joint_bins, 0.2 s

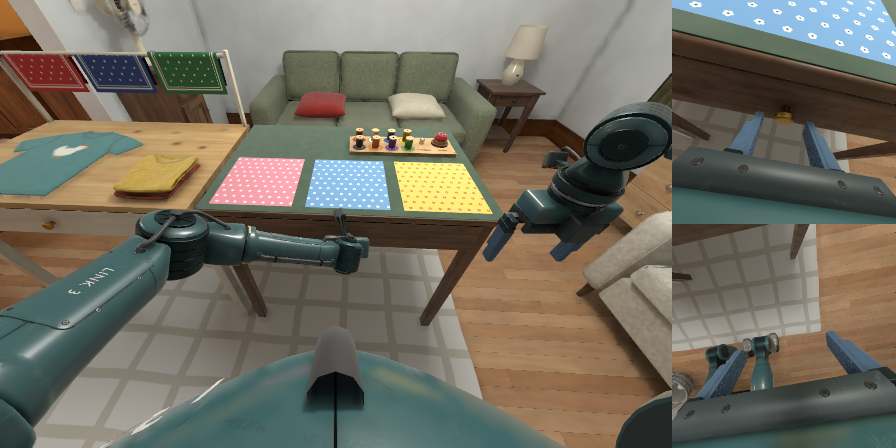R joints -28 119 22 121 109 -70 40, 369 -326 917, 0 0 -100, 0 -100 0, 110. L joints 70 5 -110 75 18 -62 100, 577 -31 711, 76 -5 -64, -7 -100 -1, 55. Torso joints 316. Base. Head 0 45. Camera 111 0 1246, 71 0 -71, 0 -100 0

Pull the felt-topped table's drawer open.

128 128 128 128 128 128 128 255 127 125 126 117 128 136 129 115 128 128 128 128 128 128
